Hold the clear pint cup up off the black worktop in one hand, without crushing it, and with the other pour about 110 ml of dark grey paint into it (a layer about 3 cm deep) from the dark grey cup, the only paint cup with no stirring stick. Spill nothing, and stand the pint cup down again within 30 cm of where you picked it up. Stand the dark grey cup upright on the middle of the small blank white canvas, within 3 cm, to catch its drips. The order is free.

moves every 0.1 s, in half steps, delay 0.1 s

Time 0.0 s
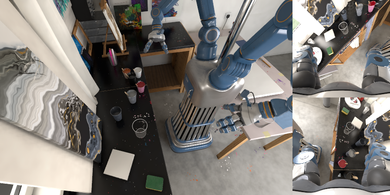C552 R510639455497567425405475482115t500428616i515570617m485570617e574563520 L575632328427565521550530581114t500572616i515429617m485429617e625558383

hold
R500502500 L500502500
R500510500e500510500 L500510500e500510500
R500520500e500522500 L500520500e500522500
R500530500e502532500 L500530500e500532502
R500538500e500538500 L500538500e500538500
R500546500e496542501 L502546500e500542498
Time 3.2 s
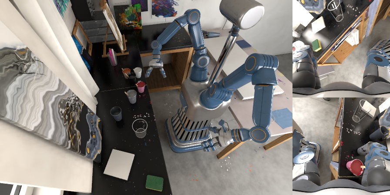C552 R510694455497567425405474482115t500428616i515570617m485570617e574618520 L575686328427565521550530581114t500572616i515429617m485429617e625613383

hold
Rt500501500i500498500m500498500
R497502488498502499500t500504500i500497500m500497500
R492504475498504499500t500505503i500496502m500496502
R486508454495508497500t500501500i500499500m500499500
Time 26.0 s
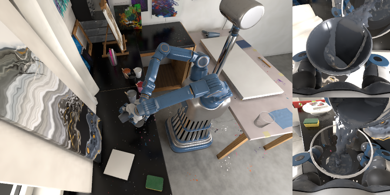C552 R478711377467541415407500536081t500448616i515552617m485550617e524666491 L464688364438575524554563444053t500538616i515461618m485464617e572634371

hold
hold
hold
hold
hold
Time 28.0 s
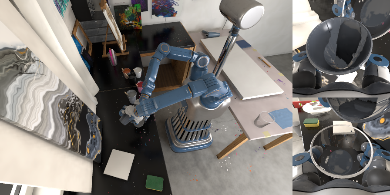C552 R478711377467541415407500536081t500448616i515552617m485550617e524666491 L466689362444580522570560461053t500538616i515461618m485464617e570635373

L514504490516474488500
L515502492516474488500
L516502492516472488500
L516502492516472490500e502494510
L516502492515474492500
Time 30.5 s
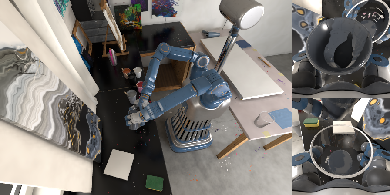C552 R478711377467541415407500536081t500448616i515552617m485550617e524666491 L475691356448583520584545530053t500538616i515461618m485464617e573631375

R500504502 L516502490515482502500
R500504502 L519506487517478502500
R502504500 L521506484519474501500
R500506500 L522506482521472501500
R500508500 L520506481523472500500
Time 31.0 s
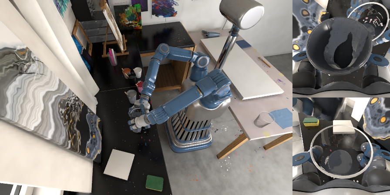C552 R478712376467541415407500536081t500448616i515552617m484550617e524668492 L480693352443579521575540553053t500538616i515461618m485464617e578629373

R500510502 L515508478523474502500
R502510501 L511510479521474503500
R502510500 L508510475519472503500
R502512500 L504510474519472503500
R500512500 L497512470519470503500
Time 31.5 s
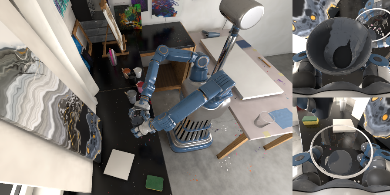C552 R478715376467541415407500536081t500448616i515552617m484550617e522671492 L483696346435573521557528578053t500538616i515461618m485464617e581629370

R500510500 L487514466517470504500
R500510500 L476516463514470507500
R502510500 L465518459512468507500
R502508500m501498500 L459520452510466508500
R500508502 L457522453508466508500
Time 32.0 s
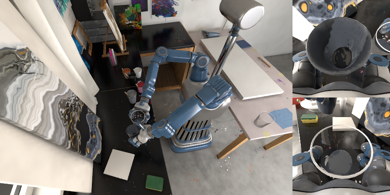C552 R478719376467541415407500536081t500448616i515552617m484550617e521675493 L476700335427567511530517594053t500538616i515461618m485464617e578633367

R500508502 L457520453508468508500
R502506500 L457520453508468508500
R502506500 L457520453509466510500
R500506500 L455520452507466511500
R500504502 L455520452507466511500
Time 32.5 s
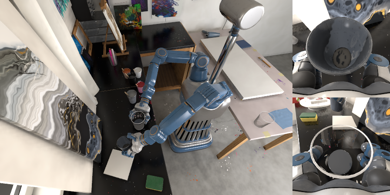C552 R478721376467541415407500536081t500448616i515552617m484550617e521678493 L465706324422562495501510600053t500538616i515461618m485464617e568642365

R500504502 L455522453507466511500
R502504500 L455532453505468511500
R502504500 L456542455505470511500
R502504500 L469554467504476509500
L481556482501486506500
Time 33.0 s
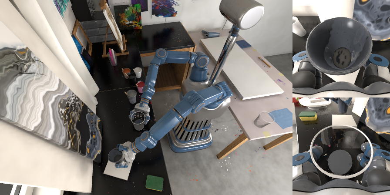C552 R478723376467541415407500536081t500448616i515552617m484550617e521679493 L452716310421555473468501595053t500538616i515461618m485464617e556658365

R502500501 L494546491
R502502501 L500536498
R502502500 L502524500
L500518502
hold
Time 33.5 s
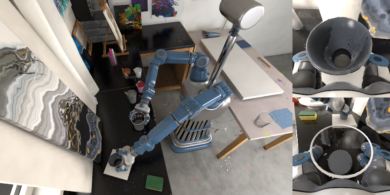C552 R478723376467541415407500536081t500448616i515552617m484550617e521681493 L450727308421554470464500593053t500538616i515461618m485464617e554668362

L500502502
R500500500
hold
hold
hold
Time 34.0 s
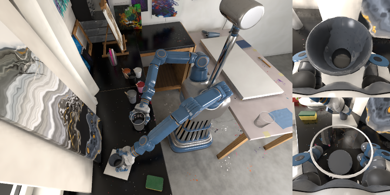C552 R478723376467541415407500536081t500448616i515552617m485550617e521681493 L450728308421553470464500593052t500538615i516461618m485464617e554668362

hold
hold
hold
R502498501t500502500i500498500m501499500 Lt500495499i499505499m499504499
Rt500501500i500499500m500499500e498514509 L502502501t500499500i500501500m500501500
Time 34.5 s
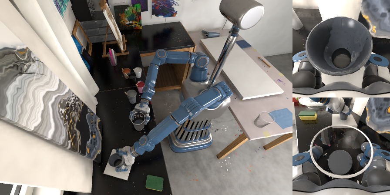C552 R478723376467541415407500536081t500448616i515552617m485550617e521681493 L450728308421553470464500593052t500538615i516461618m485464617e554668362

R500498502t500499500i500501500m500501500 Lt500501500i500499500m500499500
Rt500498500i500502500m500502500 Lt500502500i500498500m500498500
Rt500498500i500502500m500503500 Lt500502500i500498500m500498500
Rt500497500i500503500m500503500 Lt500503500i500497500m500497500
Rt500492500i500507500m500508500 Lt500508500i499493500m500492500
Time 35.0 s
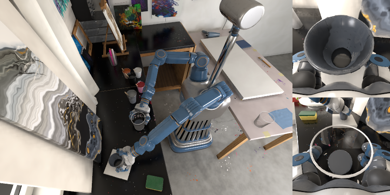C552 R478723377467541415407500536085t500445616i515554617m484552617e520682494 L450728308421554470464500593057t500540616i516459618m486461618e554668361

R500498502t500488500i500512500m500513500 L502496501t500513500i499488500m499487500
R505496511t500485500i500513501m500514501 L511492503t500517500i499484500m499483500
R510490522 L522484507t500515500m499485499
R516478537t500493499 L541470515t500510500m500490499
R521470550504500499500i500503499m500504499 L553456522502500500500
